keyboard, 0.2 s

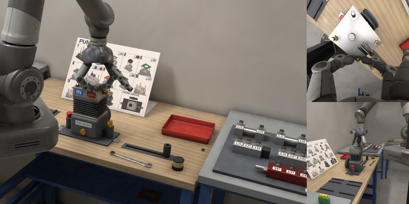R -159 604 1503, 0 100 0, 92 0 38, 18, tips 0 -22 158, 30 125 157, 0 19 160, -30 122 159. Base. Camera 1596, 4 39 92, 100 -9 0

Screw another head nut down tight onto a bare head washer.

> x6 thumb 0 5 0 middle 0 -4 0
